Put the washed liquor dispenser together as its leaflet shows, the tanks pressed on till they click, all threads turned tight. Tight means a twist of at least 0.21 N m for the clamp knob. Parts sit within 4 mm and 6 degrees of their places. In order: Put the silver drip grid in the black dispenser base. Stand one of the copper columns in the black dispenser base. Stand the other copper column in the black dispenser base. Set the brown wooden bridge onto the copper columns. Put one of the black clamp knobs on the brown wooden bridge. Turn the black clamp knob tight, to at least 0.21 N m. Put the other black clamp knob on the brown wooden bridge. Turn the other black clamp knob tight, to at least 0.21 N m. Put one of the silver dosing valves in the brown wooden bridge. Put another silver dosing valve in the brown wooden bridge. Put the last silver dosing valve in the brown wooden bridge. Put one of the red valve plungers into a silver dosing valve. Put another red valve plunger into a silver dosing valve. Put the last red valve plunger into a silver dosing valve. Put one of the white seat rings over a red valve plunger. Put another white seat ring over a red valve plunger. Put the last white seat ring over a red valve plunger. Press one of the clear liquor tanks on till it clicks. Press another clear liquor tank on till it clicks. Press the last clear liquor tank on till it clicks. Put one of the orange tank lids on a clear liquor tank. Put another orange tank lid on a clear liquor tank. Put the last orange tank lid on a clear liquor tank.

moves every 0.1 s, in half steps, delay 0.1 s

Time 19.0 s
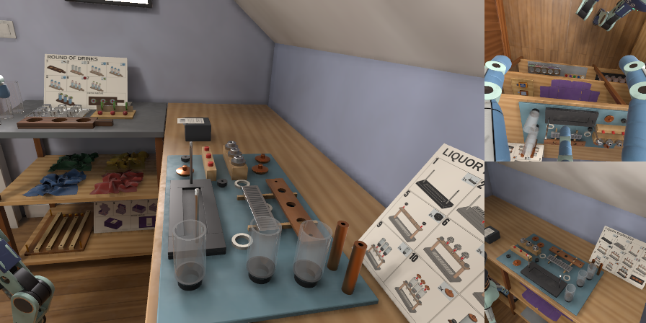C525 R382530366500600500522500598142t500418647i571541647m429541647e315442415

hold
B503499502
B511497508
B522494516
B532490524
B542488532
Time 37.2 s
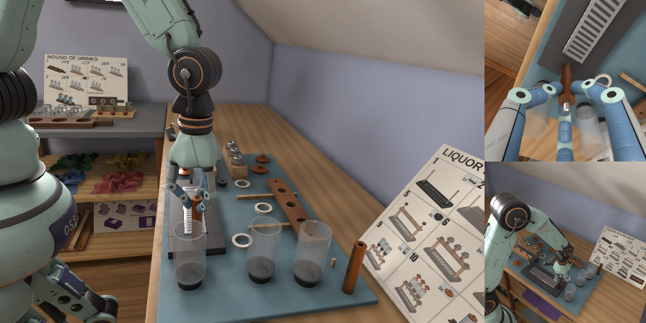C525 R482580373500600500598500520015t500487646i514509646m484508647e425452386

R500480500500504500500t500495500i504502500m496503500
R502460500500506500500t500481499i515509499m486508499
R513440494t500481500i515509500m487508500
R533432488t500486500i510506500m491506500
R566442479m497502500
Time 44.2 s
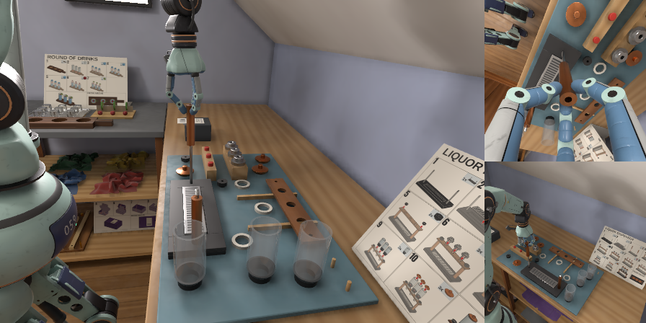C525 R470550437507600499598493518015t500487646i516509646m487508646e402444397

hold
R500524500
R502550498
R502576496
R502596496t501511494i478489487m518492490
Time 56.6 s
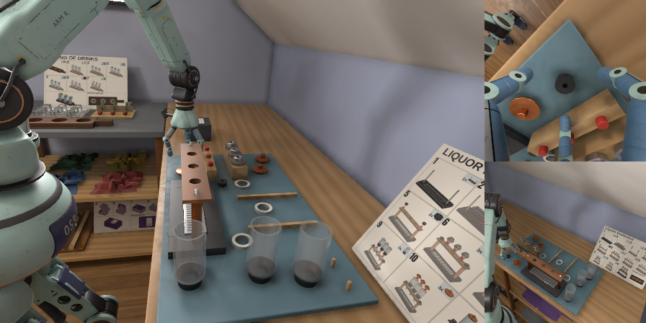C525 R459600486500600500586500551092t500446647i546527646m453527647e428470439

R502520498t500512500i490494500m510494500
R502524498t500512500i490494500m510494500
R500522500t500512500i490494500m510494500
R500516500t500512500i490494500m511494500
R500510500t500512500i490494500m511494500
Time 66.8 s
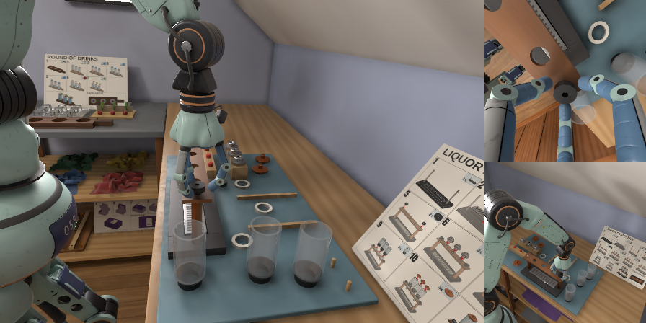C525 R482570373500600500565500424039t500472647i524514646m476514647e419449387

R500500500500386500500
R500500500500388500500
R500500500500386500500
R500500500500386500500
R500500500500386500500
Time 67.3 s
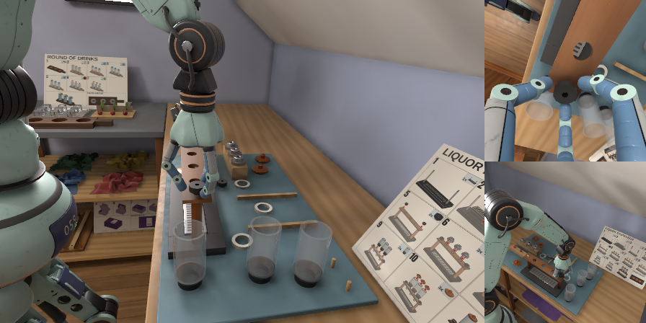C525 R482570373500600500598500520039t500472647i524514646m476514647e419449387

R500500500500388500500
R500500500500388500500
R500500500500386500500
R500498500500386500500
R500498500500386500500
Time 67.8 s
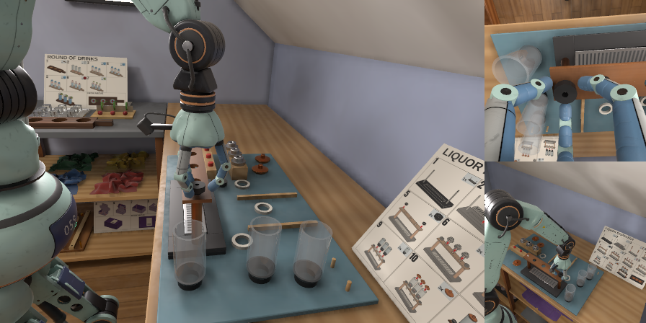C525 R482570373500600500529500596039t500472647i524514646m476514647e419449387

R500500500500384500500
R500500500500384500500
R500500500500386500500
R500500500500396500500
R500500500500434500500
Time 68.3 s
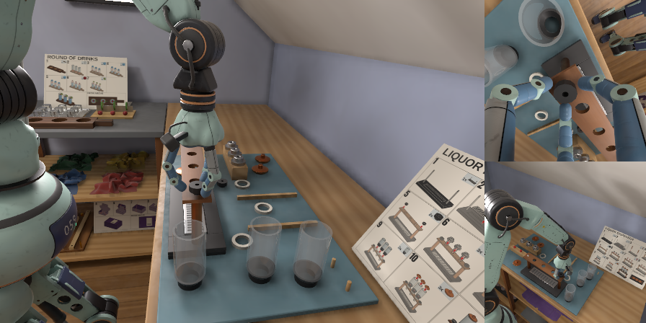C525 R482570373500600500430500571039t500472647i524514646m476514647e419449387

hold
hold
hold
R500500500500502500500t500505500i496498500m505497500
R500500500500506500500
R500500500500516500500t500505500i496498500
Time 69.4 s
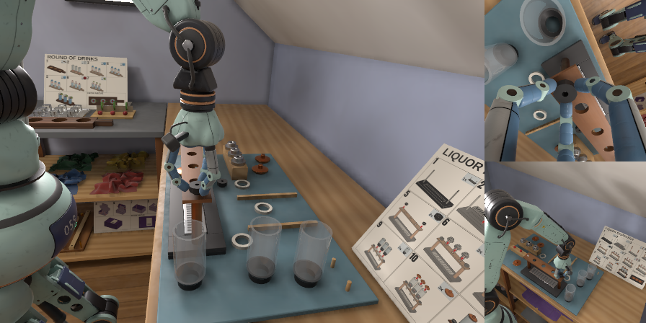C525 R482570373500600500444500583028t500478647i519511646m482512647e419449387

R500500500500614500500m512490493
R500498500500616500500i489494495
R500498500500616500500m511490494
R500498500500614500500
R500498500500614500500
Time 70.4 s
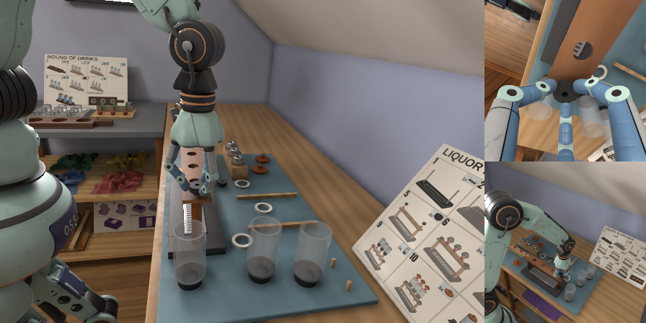C525 R482570373500600500600500500025t500479646i517510645m483511646e419449387

R500498500500616500500i490494495m511489493
R500498500500614500500
R500498500500614500500
R500500502500616500500
R500500502500616500500
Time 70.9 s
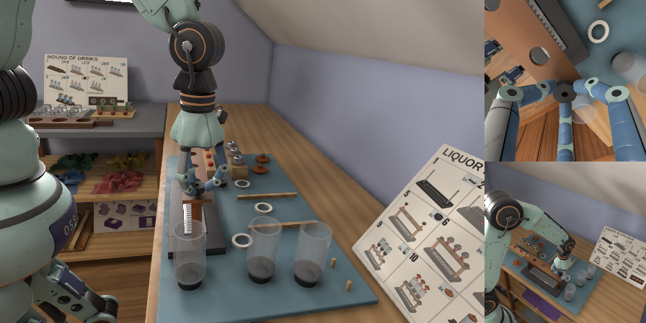C525 R482570373500600500547500412025t500479646i517510645m482511646e419449387

R500498502500614500500
R500498500500614500500i491493496
R500498500500616500500
R500498502500614500500
R500500502500614500500
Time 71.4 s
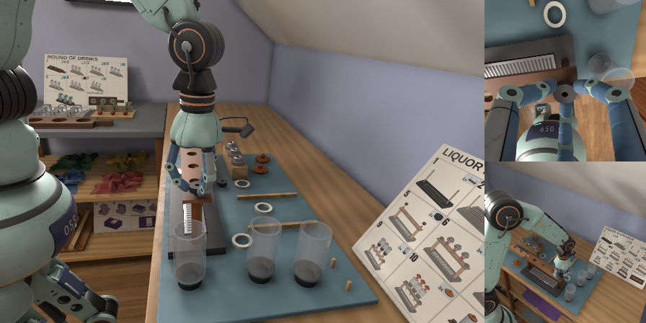C525 R482570373500600500444500417025t500479646i517511646m482511646e419449387

R500500502498616500500
R500498500498610500500
R502498500500568500500
R502500500500524500500
R500500500500504500500
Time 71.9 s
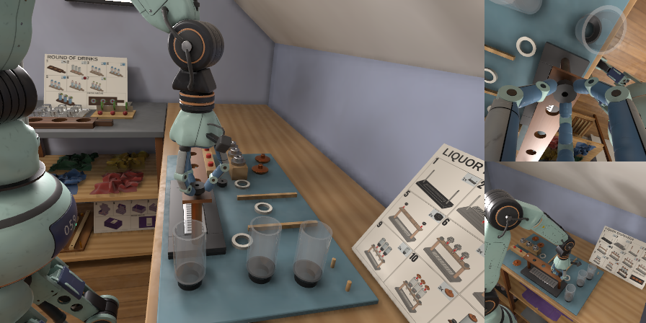C525 R482571373500600500400500495025t500479646i518510646m482511646e419449387

hold
Rt500508497i493495497m508492495
R502498500500496500500t500503499i498498499m503497499
R502498500500492500500t500499500i501501500m499501500
R500500500500476500500t500497500i503501500m497501500
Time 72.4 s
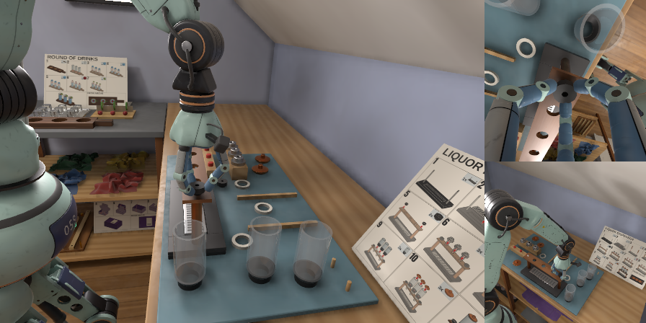C525 R482570373500600500400500495027t500479646i518511646m482511647e419449387

R500500500500456500500t500495500i504502500m497502500
R500500500500426500500i503501500
R500500500500402500500t500498500
R500500500502388500500t500499500i502501500m498501500
R500500500502386500500t500499500
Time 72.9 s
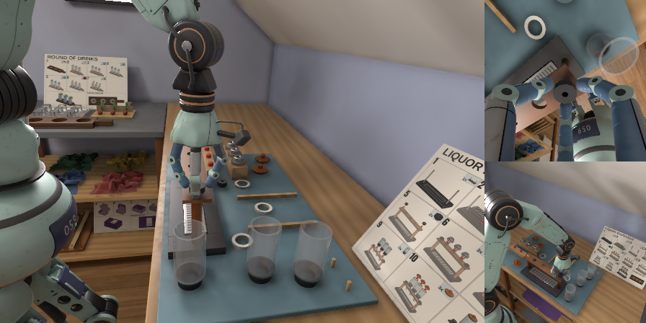C525 R482570373500600500423500437035t500474646i522513646m479513647e419449387

R500500500500388500500m498500500
R500500500500386500500
R500500500500386500500m499500500
R500500500500386500500
R500500500500388500500i501500500
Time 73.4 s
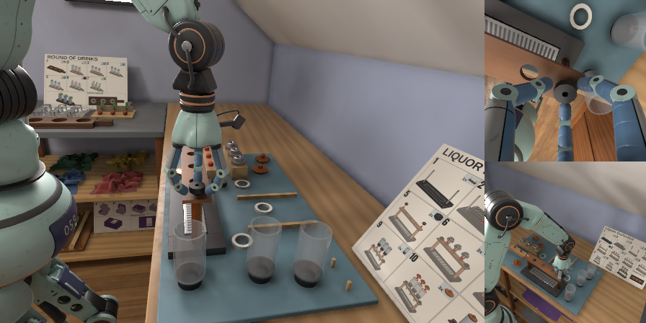C525 R482570373500600500518500402038t500473646i523514646m476513647e419449387

R500500500500386500500
R500500500500386500500
R500500500502386500500
R500500500502386500500
R500500500500386500500
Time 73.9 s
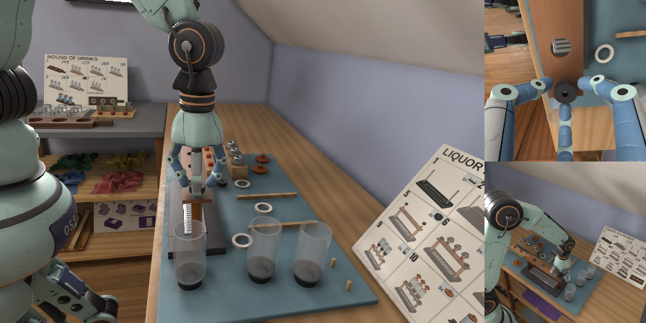C525 R482570373500600501595500469039t500473646i524514646m476514647e419449387

R500500500500388500500
R500500500500386500500
R500500500500386500500
R500500500500388500500
R500500500500386500500
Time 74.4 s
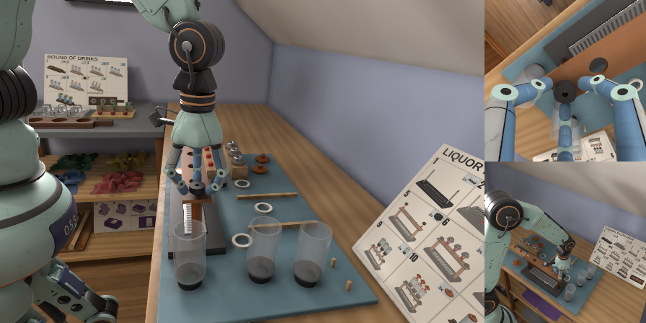C525 R482570373500600500573500568039t500473646i524514646m476514647e419449387

R500500500500386500500
R500500500500386500500
R500500500500386500500
R500500500500388498500
R500500500500386498500
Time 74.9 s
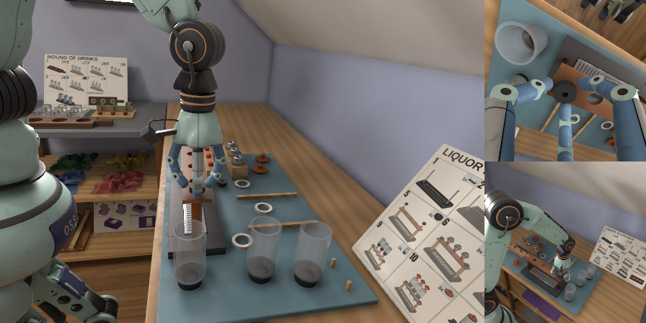C525 R482570373500600500476500597039t500473646i524514646m476514647e419449387

R500500500500386500500
R500500500500394500500
R500500500500434500500
hold
hold
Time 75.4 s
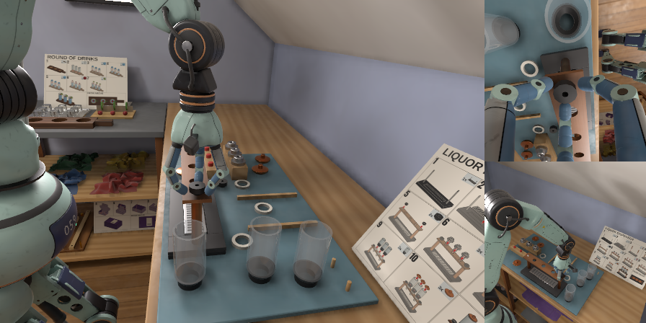C525 R482570373500600500412500547039t500473646i524514646m476514647e419449387

R500500500500500500500
hold
Rt500504500i497498500m504498500
R500500500500504500500
R500500500500508500500t500504500m504498500
R500500500500516500500t500504500i497498500m504497500
R500500500500530500500i497498500m503498500
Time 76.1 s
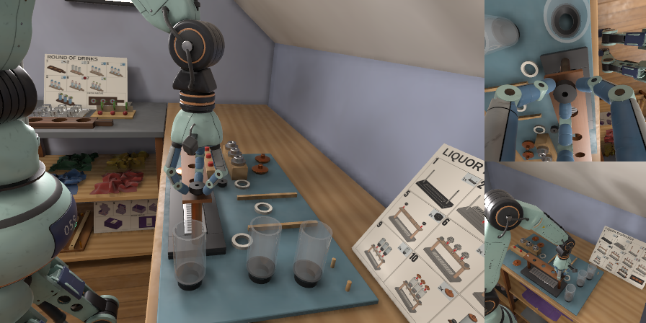C525 R482570373500600500414500551031t500477646i521512646m480512647e419449387

R500500500500564500500i497498500
R500500500500596500500t500502499i498499499m504498498
R500500500500612500500t500506497i493497497m509493495
R500500500500614500500t500510495i488494494m513490492
R500500500500614500500t500511496
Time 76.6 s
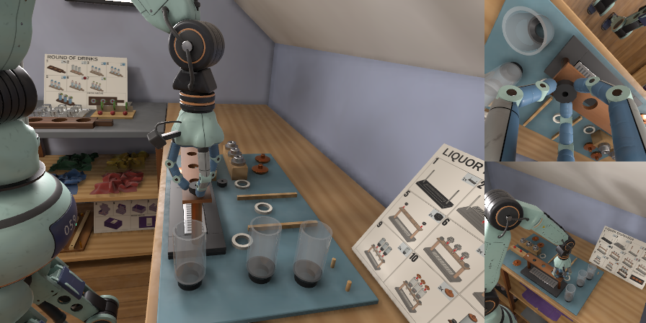C525 R482571373500600500473500596026t500479646i519510646m482512646e419449387

R500498500500616500500t500510496
R500498500500616500500m512490494
R500498500500616500500
R500498500500616500500m511489494
R500498500500616500500
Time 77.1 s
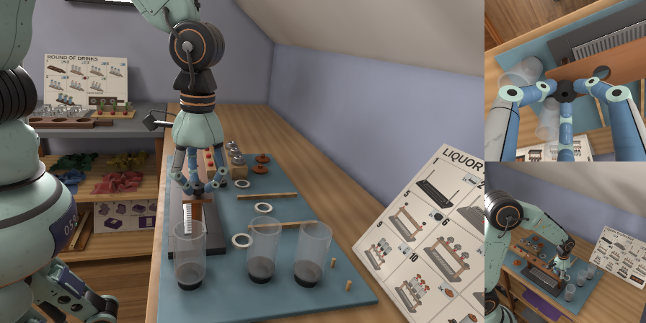C525 R482571373500600500573500569025t500479646i518510645m483511646e419449387

R500498500500616500500
R500498500500616500500
R500498500500616500500
R500498500502616500500
R500498500500616500500
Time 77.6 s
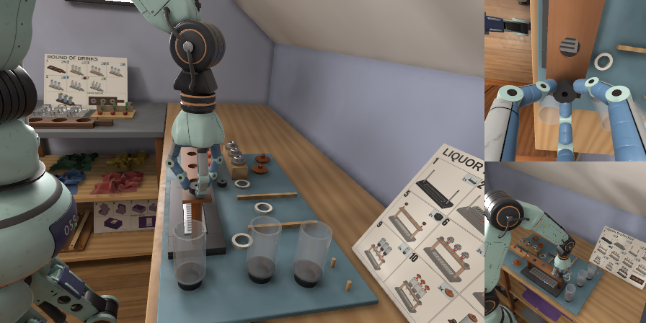C525 R482571373500600500595500468025t500479646i518510645m482511646e419449387

R500500500500614500500
R500500500500614500500
R500498500500616500500
R500498502500616500500
R500498502500616500500
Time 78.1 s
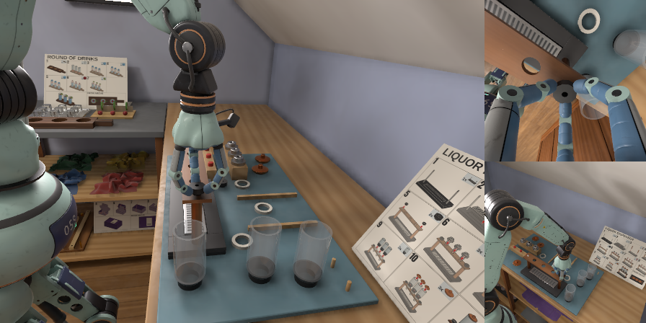C525 R482571373500600500517500401025t500479646i517511645m482511646e419449387

R500498500500616500500
R500500502498616500500i491493496m512488493
R500500502498616500500
R500498502500618500500
R500498500500616500500
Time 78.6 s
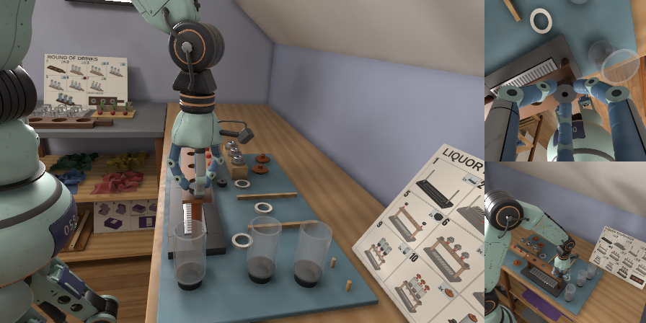C525 R482571373500600500421500439025t500479646i518510646m482511646e419449387

R502500500500608500500
R502500502500568500500
R502498500500526500500
hold
hold
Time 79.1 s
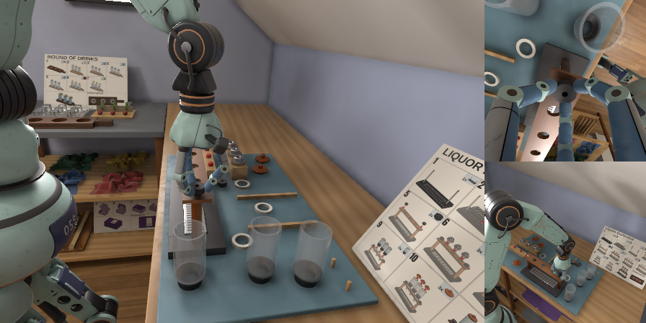C525 R482571373500600500400500498025t500479646i518510646m482511646e419449387

R502500500500496500500t500508497i493495497m509491495
R502500500500490500500t500503499i498498499m503497499
R502498500500474500500t500499500i501500500m499501500
R500500500500456500500t500497500i503501500m497502500
R500500500500426498500t500495500i504502500m496502500
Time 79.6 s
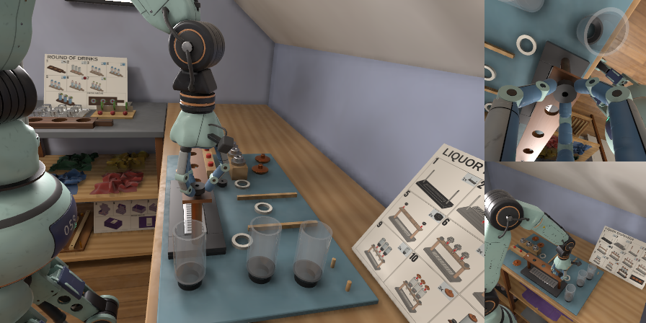C525 R482571373500600500401500484028t500478646i519512646m481511647e419449387

R500500500500400498500
R500500500500388500500i502501500m497502500
R500500500500388500500i502501500
R500500500500386500500t500499500
R500500500500386500500
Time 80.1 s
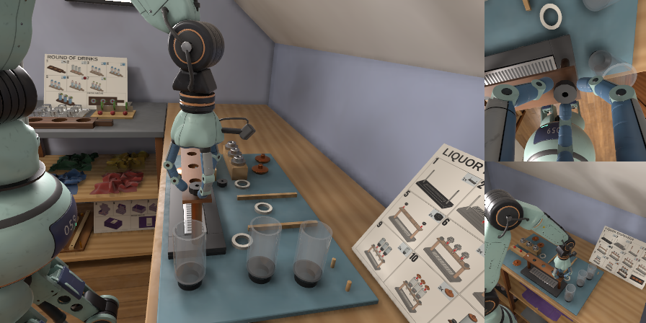C525 R482571373501600500455500411037t500474646i522513646m477514647e419449387

R500500502500386500500t500499500
R500500500500386500500
R500500500500386500500
R500500500500386500500
R500500500500388500500
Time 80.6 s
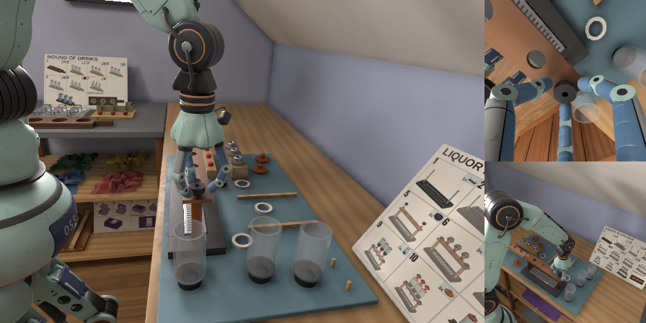C525 R482571373500600500557500418038t500473646i523514646m477514647e419449387

R500500500500388500500
R500500500500386500500
R500500500500384500500
R500500500500386502500
R500500500500386502500
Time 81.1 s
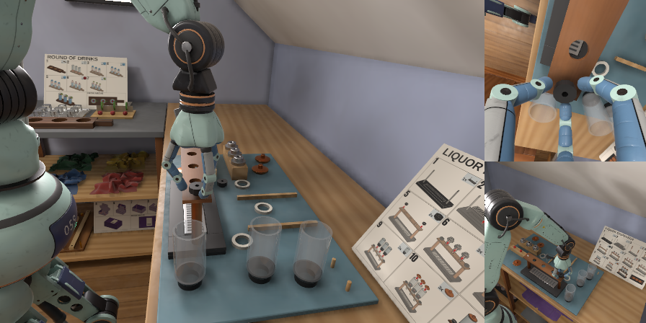C525 R482571373500600500599500511038t500473646i523514646m477514647e419449387

R500500500500386500500
R500500500500386500500
R500500500500388500500
R500500500500386500500
R500500500500384500500
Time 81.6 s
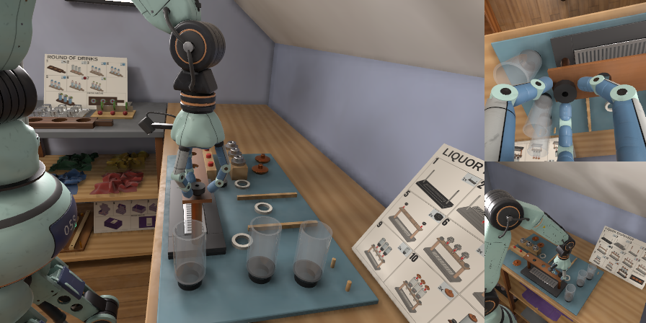C525 R482571373500600500539500592038t500473646i523514646m477514647e419449387

R500500500500388500500
R500500500500386500500
R500500500502386500500
R500500500502386500500
R500500500500396500500
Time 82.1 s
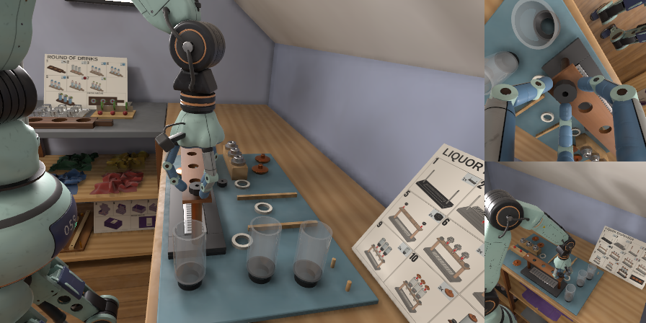C525 R482571373500600500438500578038t500473646i523514646m477514647e419449387

R500500500500434498500
R500500500500476498500
R500500500
hold
Rt500505501i497498501m505497500
R500500500500504500500t500505501
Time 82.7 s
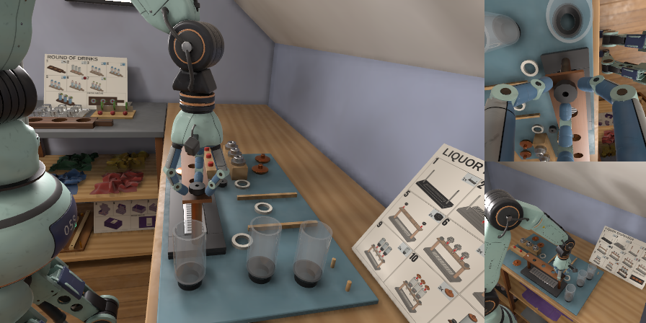C525 R482571373500600500412501547038t500473646i523514646m477514647e419449387

R500500500500508500500t500505500i497498500
R500500500500516500500m501499499
R500500500500530500500t500505498i494497498m505497498
R500500500500564502500t500509496i490494495m510494495
R500500500500596502500t500512495i485492493m514491493
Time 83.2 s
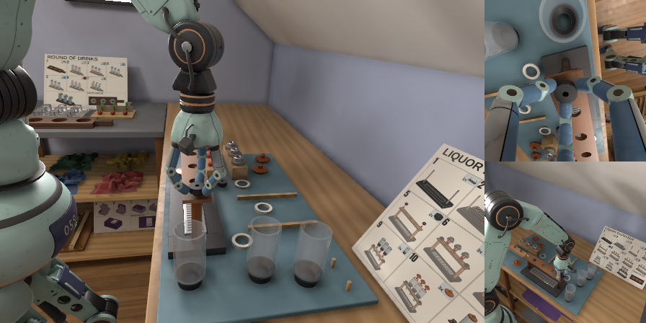C525 R482571373500600500419501559029t500478647i520512647m481511646e419449387

R500500500500612500500i487493494
R500498500500616500500
R500498500500616500500
R500498500500616500500
R500498500500614500500
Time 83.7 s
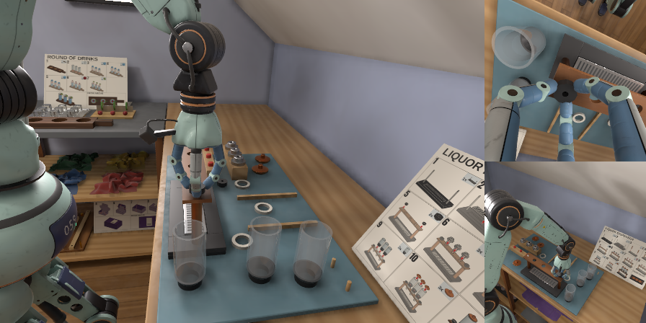C525 R482571373500600500506500600025t500480646i518511646m483511646e419449387

R500498500500614500500
R500498500500616500500
R500498500500616500500m511490494
R500498500500616500500
R500498502500616500500
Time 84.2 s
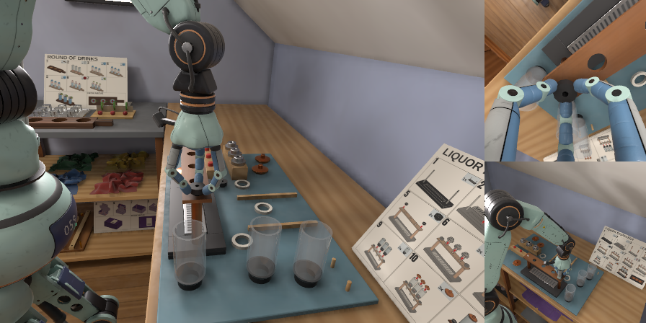C525 R482571373500600500591500542025t500480646i518510646m483511646e419449387

R500498502500616500500
R500500500500614500500
R500500500500616500500
R500498500500616500500
R500498500500616500500
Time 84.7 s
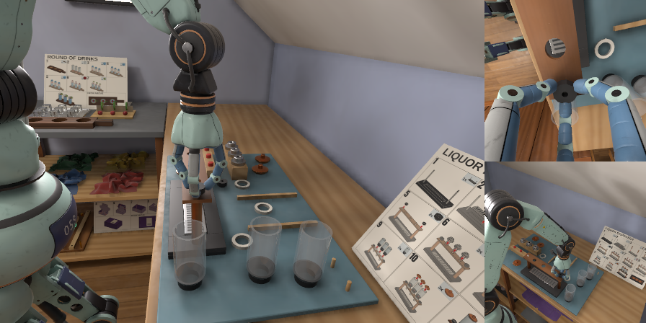C525 R482571373500600500580500439025t500479646i518511646m482510646e419449387

R500498502500614500500
R500500502500616500500
R500500500500616500500i490492494
R500498500500616500500
R500498502500614500500
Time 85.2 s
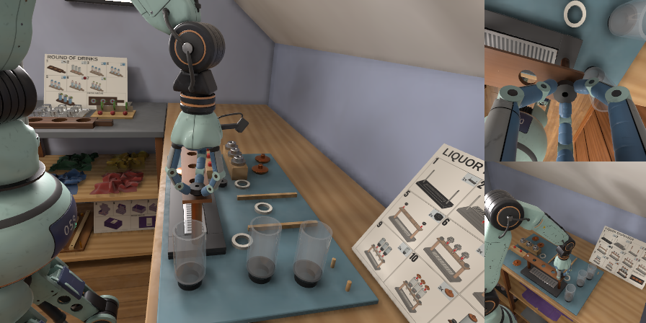C525 R482571373500600500483500401025t500480646i518511646m482511646e420450387

R500500502498616500500
R500500500498616500500
R502498500500616500500
R502498500500608500500
R500500500500566500500m511489494
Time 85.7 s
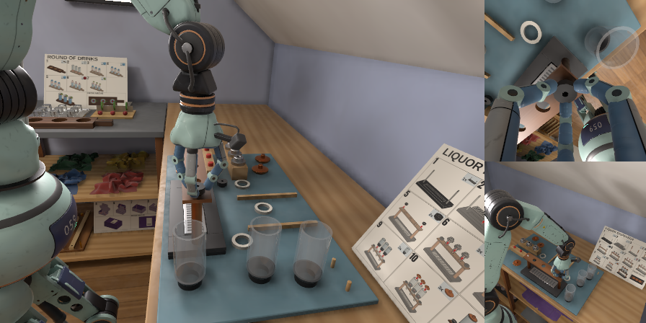C525 R482571373500600500405500469025t500480646i518510646m483511646e419449387

R500498500498524500500
hold
R502500500500500500500
hold
hold
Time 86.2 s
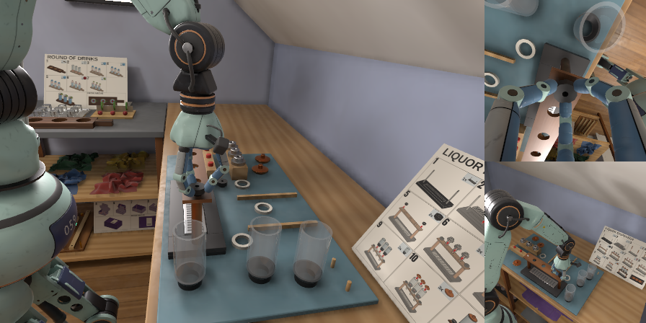C525 R482571373500600500400500498025t500480646i518510646m483511646e420449387

R500498500500496500500t500508497i492495496m509492495
R500498500500492500500t500503499i497498499m503497499
R502500500500476500500t500499500i501500500m499501500
R502500500500456500500t500497500i503501500m497502500
R500500500500426500500t500495500i505501500m496502500
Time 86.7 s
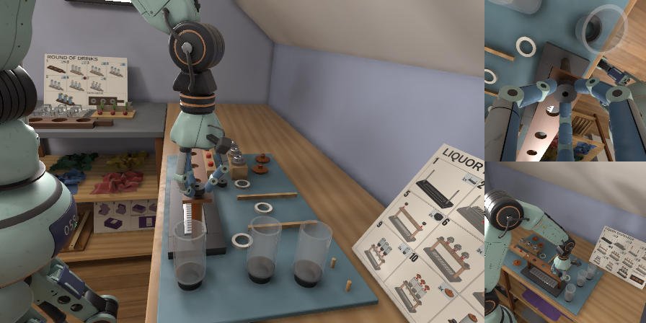C525 R482571373500600500401500490027t500479647i519512646m481511647e419449387

R500500500500402500500
R500500500500390500500t500497500i502501500m497502500
R500500500500388500500t500498500m498501500
R500500500502386500500
R500500500502384500500i501501500
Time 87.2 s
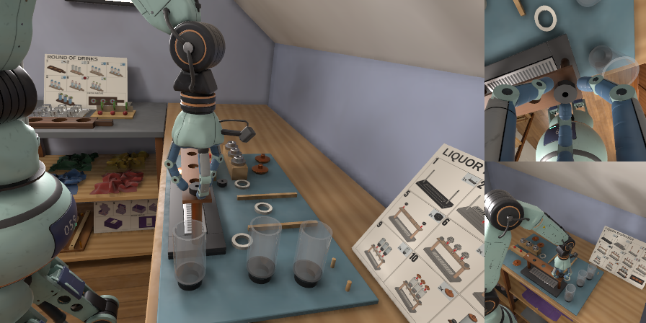C525 R482571373500600500445500417037t500474647i523513646m477513647e419449387

R500500500500386500500
R500500500500386500500
R500500500500388500500
R500500500502388500500
R500500500502386500500
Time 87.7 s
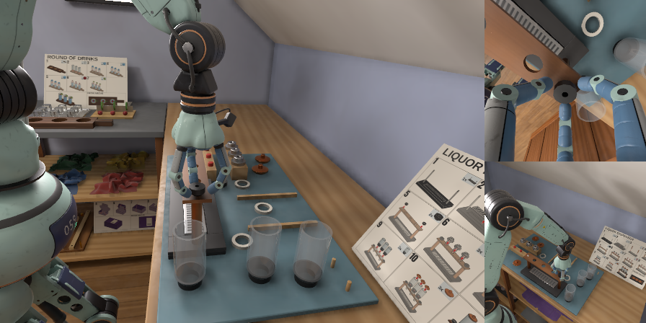C525 R482571373500600500547500412038t500473647i524514646m477514647e419449387

R500500500500386500500
R500500500500386500500
R500500500500386500500
R500500500500388500500
R500500500500386500500
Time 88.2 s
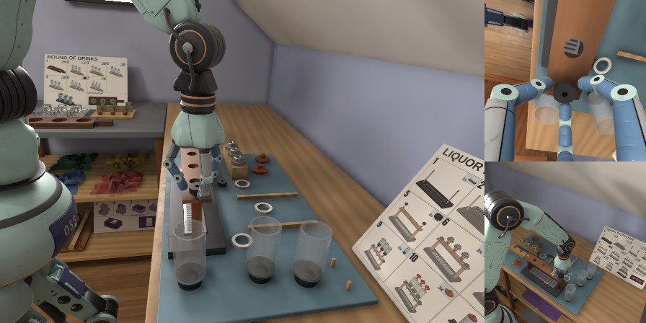C525 R482571373500600500600500499038t500473647i524514646m477514647e420450387

R500500500500386500500
R500500500500386500500
R500500500500388500500
R500500500500386500500
R500500500500386500500
